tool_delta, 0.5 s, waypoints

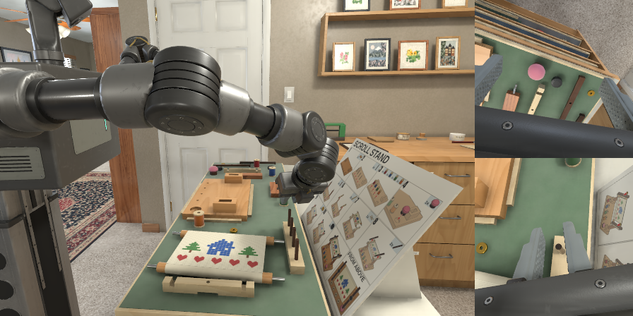R 139 282 663, -13 71 69, 98 0 19, 22. L -225 156 1218, 0 100 0, -6 0 100, 110. Base. Camera 399, 0 24 97, 100 1 0

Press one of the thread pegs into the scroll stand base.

R493501506500500501500 L500500500 B500500500
